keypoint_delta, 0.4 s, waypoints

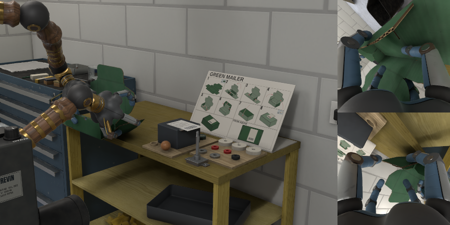R -167 467 1618, 42 47 78, -81 -20 56, 95, tips 0 -57 179, 60 -1 179, 0 57 179, -57 0 179. L -333 523 1852, 58 66 -48, -52 75 41, 73, tips 0 43 178, 91 4 181, 0 -50 179, -58 -15 181. Base. Camera 573, 0 27 96, 100 0 0

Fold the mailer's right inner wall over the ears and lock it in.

R509467515452535519486470508t500500500i495500499m500500500r500500500 L500502500494510507507492495t500513503i488501501m500500500r507498498 B500500500
